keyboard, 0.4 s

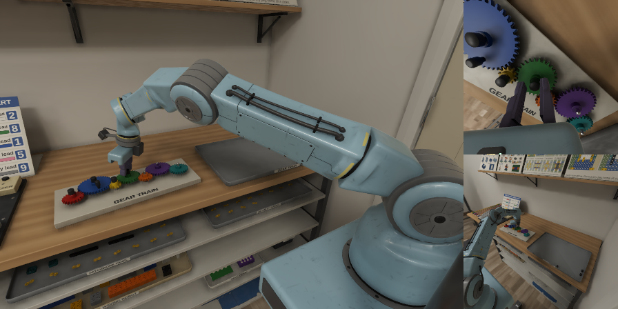R -329 388 664, -20 98 2, 11 0 99, 24. Camera 455, 1 45 89, 100 -1 0

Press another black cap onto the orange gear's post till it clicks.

> d12 r19 w4 q1
